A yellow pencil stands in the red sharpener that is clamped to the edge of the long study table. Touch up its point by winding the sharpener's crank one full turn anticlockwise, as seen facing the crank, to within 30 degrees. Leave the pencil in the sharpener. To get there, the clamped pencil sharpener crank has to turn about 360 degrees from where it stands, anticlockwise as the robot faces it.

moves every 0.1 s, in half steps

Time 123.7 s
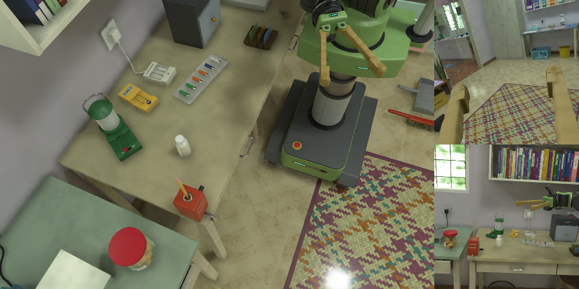C560 R553622357513507401401500487096e625541507

R502498502500500500482
R498502500502502500500
R497510497502506500500
R488528489506514499500
R480550481512522501500
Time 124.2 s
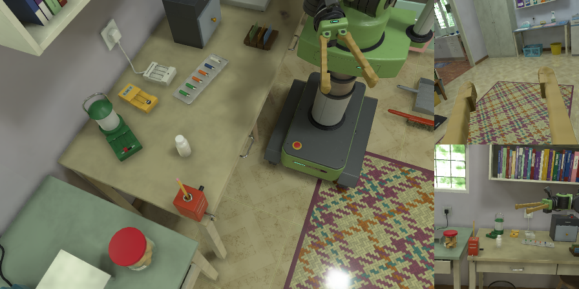C560 R551627355505511401400500495078e623540506

R466564478516526499500
R456570478519528498500
R445574482521526498500
R437574486521524496500
R431572489524522495500
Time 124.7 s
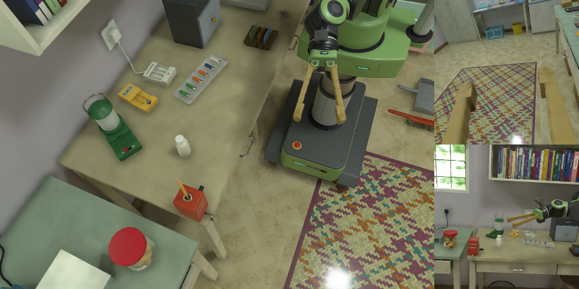C560 R536648349482528406402501519078e610538494

R428570493524518495500
R421570497524516495500
R416570500524514495500
R417566505524512493500
R415562504522512493500
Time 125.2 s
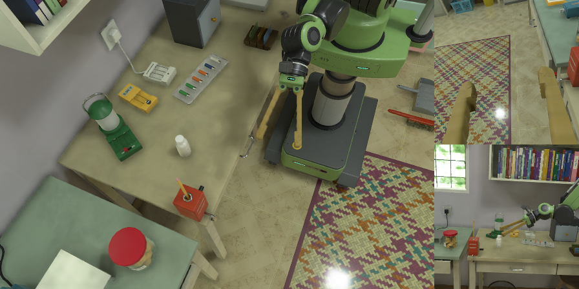C560 R514668348473547416405502532078e594538475

R415562504522510493500
R413562506524508493500
R412558508522506493500
R412558508522506493500
R412558508522506493500
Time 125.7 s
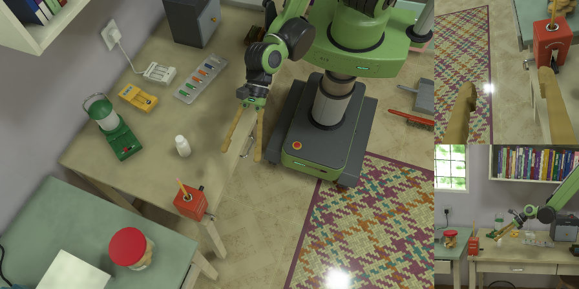C560 R489685349472565429407501538078e577543461

R414558508522504493500
R415560506522504493500
R418560503522504493500
R427558498520504492500
R438556495518504494500
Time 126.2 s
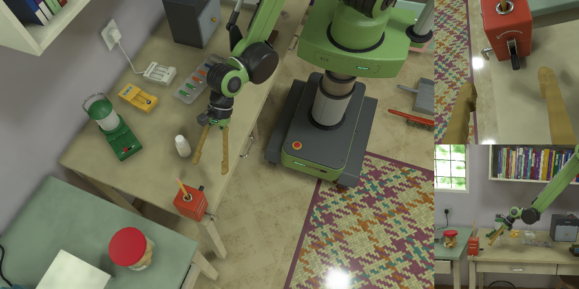C560 R467702349476579444409501541078e558553449

R459544493513502497500
R479528491509502498500
R493512494
R498504498502500500500
R500498502
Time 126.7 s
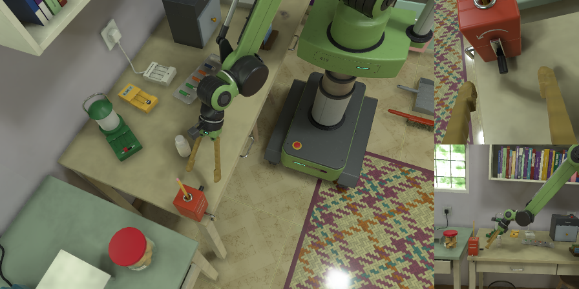C560 R462709347477583449409500542078e551558443

hold
hold
hold
hold
R502494502
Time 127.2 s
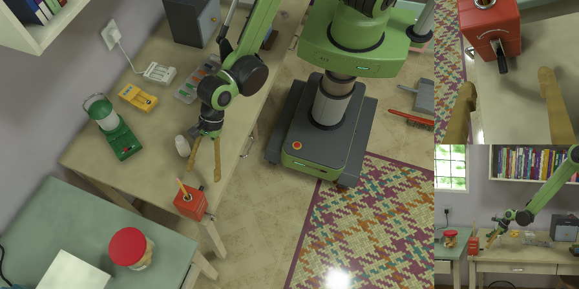C560 R462708347476583449409500542078e551558443

hold
hold
R500498502
hold
R500500500500500500460
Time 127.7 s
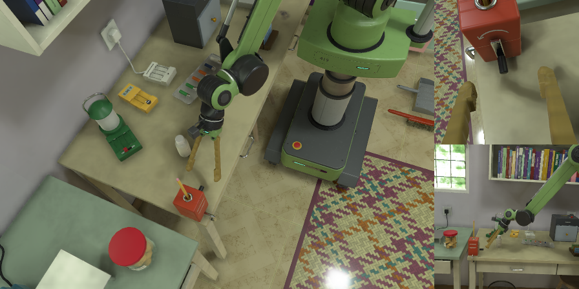C560 R462708347476583449409500542078e552558444

R496512491500500500460
R492526480500500500460
R489536473
R491536474500500500460
R493530478500500500460
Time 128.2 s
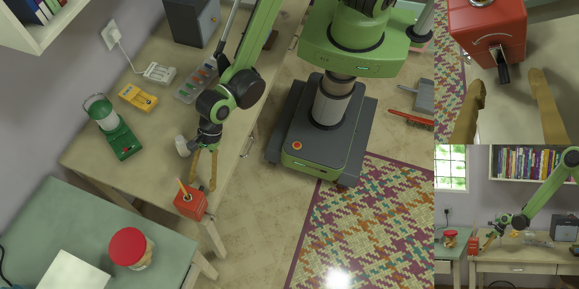C560 R460717341476583449409500542050e546563437

R494520482500500500460
R496512489500500500460
R497506493500500500463
hold
R500498502
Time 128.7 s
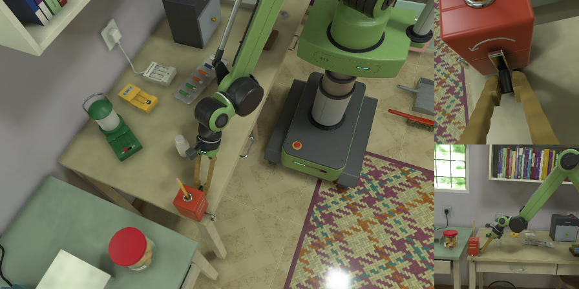C560 R459720338476583449409500542011e544567434

R495498505
R488496508
R479492514
R470484516
R465474519
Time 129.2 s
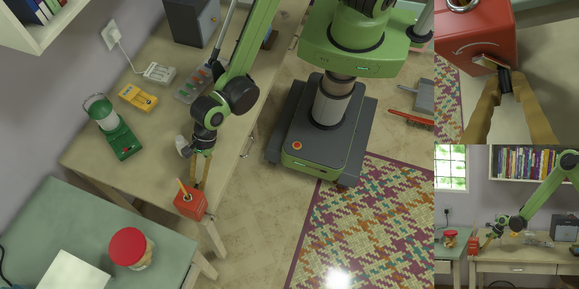C560 R455719340476583450409498541010e543567435

R467462519499500496500
R474454515501500494500
R483448511503502495500
R494446507503502495500
R501446504505500495500
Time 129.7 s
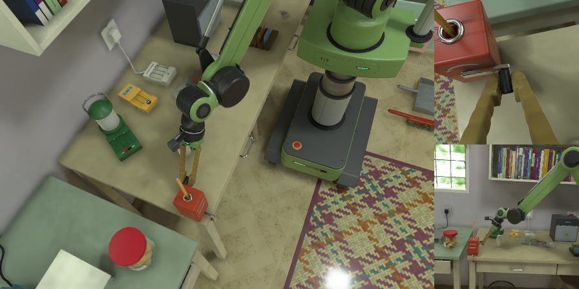C560 R450709342478587455409498541010e545563439

R510446500508500493500
R519448496508500491500
R528452492506500491500
R535458489506500491500
R542466485508500491500
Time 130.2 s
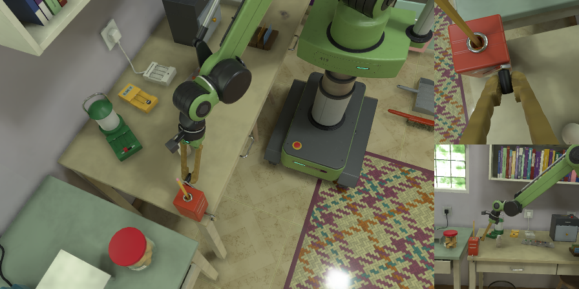C560 R455700340482592465409498542010e551559441

R551474482508498491500
R553486481504498493500
R554498479502498492500
R554512479502498492500
R551524480
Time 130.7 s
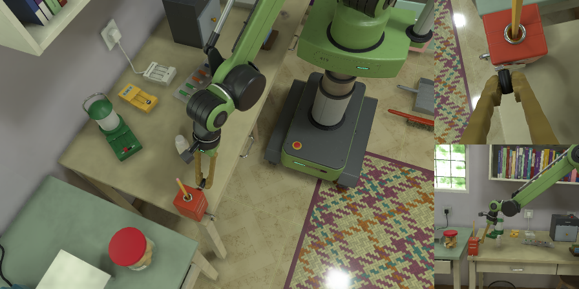C560 R466701336483594471409497542010e556558438

R540534486
R529540490
R519548496499498494500
R506550499
R495550505
